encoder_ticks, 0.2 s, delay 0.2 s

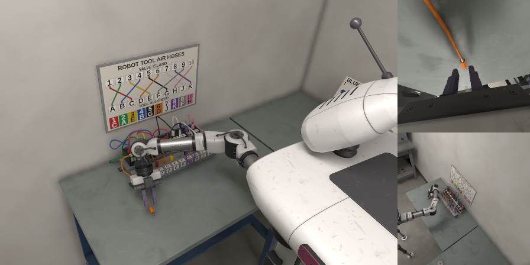R joints 14 88 -97 81 -65 93 68, 668 265 43, -46 2 -89, -4 -100 0, 24. Torso joints 620. Base. Camera -145 543 1025, 69 -40 -60, -46 -88 6
2210,3052,947,2969,1308,3106,2825,24,620,0,0,2048

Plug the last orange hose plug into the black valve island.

2191,3014,933,2910,1327,3124,2787,24,620,0,0,2048
